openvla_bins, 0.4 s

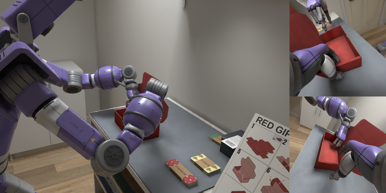R 5 103 1063, -4 89 45, -11 -46 88, 50, tips 15 3 124, 15 91 126, 6 44 74, -10 40 65. L -71 105 1258, -20 92 34, -54 -39 74, 40, tips 14 -18 125, 21 -72 125, 4 -73 124, -12 -68 121. Base. Camera 1411, 2 -93 -37

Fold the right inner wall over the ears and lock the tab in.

134 128 93 115 145 171 134 128 128 128 128 128 128 128 128 128 128 128 128 128 128 128 128 128 128 101 128 128 128 128 128 128 128 128 128 128 128 128 128 128 128
